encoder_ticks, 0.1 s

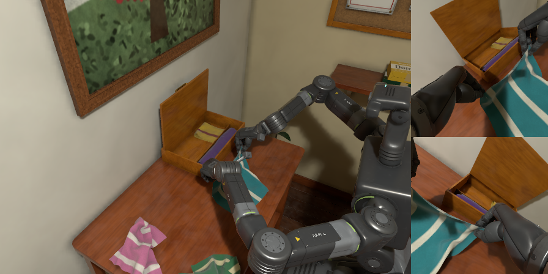R joints 115 32 -104 106 57 -68 87, 579 -74 104, 12 8 -99, 99 -2 12, 0, tips 14 38 125, 22 50 126, 4 49 126, -13 47 122, -27 48 109. L joints 108 48 -97 98 86 -43 33, 595 128 114, 3 -28 -96, -90 41 -14, 0, tips 10 -44 125, 19 -48 125, 3 -50 127, -12 -47 122, -28 -49 109. Torso joints 182. Camera 237 894 982, 37 -69 -62, -88 -47 0
3359,2415,864,3258,2698,1275,3036,0,14,38,125,22,50,126,4,49,126,-13,47,122,-27,48,109,3281,2598,947,3163,3024,1563,2425,0,10,-44,125,19,-48,125,3,-50,127,-12,-47,122,-28,-49,109,182

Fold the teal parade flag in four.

3395,2455,887,3282,2758,1276,2972,0,16,59,117,20,39,121,5,42,123,-13,47,122,-27,49,109,3344,2584,932,3208,2980,1504,2535,0,18,-68,115,20,-35,119,5,-41,122,-12,-47,122,-27,-49,109,182
